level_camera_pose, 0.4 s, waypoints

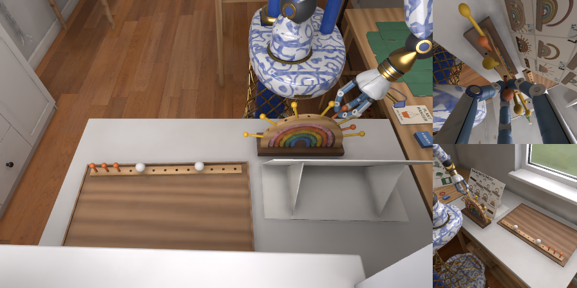R 341 638 579, -50 87 -2, -74 -44 -50, 3, tips 0 -7 146, 11 6 146, -7 4 146. Base. Camera 836, -4 81 59, 100 4 0
R585659395450587498426456450003t500500500i500500500m500500500 B500500500

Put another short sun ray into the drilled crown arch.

R584662395450587497425456450000t500504498i492497496m506498497
